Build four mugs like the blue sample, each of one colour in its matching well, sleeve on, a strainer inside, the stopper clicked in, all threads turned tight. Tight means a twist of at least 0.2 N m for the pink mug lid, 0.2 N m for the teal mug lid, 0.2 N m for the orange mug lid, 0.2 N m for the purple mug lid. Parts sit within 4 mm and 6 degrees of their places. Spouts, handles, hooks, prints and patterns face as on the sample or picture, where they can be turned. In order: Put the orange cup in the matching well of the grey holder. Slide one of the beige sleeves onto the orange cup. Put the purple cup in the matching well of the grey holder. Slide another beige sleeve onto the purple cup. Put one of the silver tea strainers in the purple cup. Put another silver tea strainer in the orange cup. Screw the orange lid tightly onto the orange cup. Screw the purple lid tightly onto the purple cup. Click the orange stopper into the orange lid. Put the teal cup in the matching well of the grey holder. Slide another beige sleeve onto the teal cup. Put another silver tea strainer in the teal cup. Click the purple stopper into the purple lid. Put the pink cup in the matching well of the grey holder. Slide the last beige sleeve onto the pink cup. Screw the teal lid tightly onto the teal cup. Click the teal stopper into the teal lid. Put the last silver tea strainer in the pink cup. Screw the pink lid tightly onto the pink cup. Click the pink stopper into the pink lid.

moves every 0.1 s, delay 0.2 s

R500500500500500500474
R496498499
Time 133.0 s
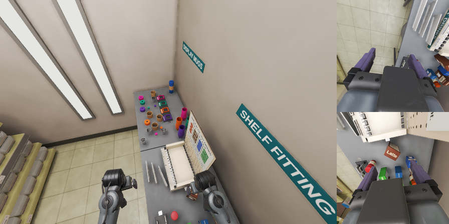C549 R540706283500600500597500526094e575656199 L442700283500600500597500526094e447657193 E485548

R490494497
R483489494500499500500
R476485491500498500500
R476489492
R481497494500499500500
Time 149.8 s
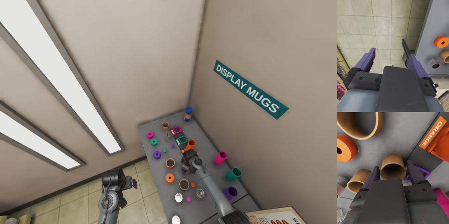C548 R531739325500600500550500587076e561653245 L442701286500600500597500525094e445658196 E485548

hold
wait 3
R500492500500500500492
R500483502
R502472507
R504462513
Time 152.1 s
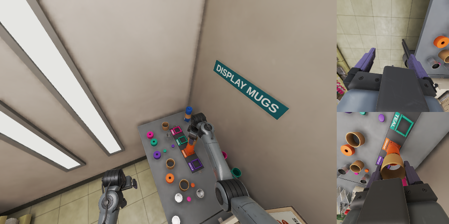C548 R542694359500600499550500587061e558639270 L442701286500600500597500525094e445658196 E485548

hold
hold
hold
R500507500
R500514500
R500514500
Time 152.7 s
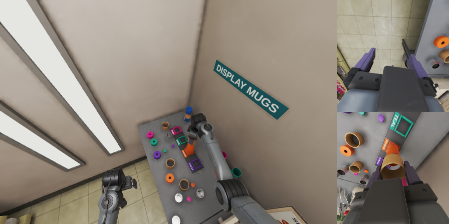C548 R542695359500600500550500587061e558639270 L442701286500600500597500525094e445658196 E485548

R500512500
R500515501
R500524497
R500536493
R501546489
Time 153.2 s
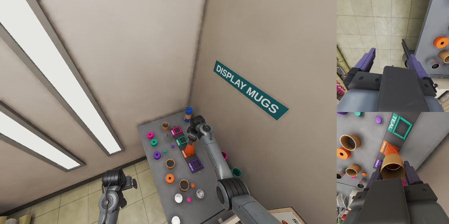C548 R541700361500600503550498587062e559639271 L442701287500600500597500525094e445658196 E485548

R501548487
R500530498
R500523499
R500520498
R500517497
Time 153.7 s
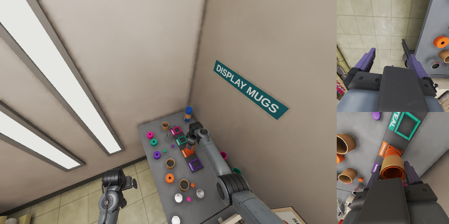C548 R541716360500600500550500587061e559636274 L442701286500600500597500525094e445658196 E485548

R500514498
R500512499
R500511498
R500508498
hold
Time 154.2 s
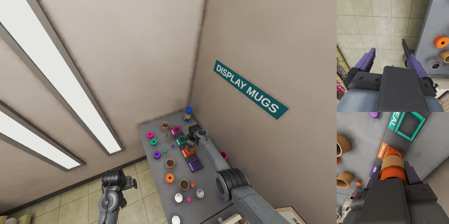C548 R542723359500600500550500587061e558632278 L442701286500600500597500525094e445658196 E485548

hold
hold
R499504499500500500490
R499505499
R499506499
R500506499
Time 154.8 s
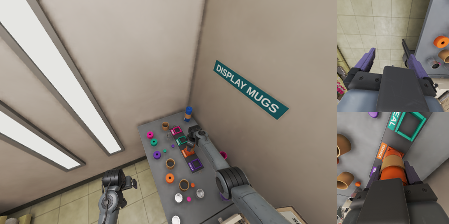C548 R542724359500600500550500587061e558631279 L442701286500600500597500525094e445658196 E485548

R500506498
R500506497
hold
hold
hold
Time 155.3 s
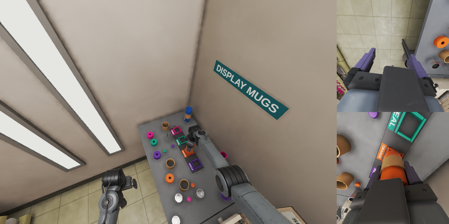C548 R542724360500600500550500587061e558630280 L442701286500600500597500525094e445658196 E485548

hold
R500504497
R500502497500500500516
R500501497
hold
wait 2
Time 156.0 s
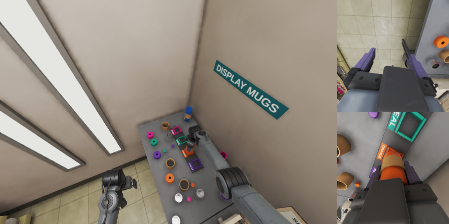C548 R542724359499600500550500587061e558632279 L442701286500600500597500525094e445658196 E485548

hold
R500499500
R500493500500503500500
R500484500500507500500
R500471500500511500500
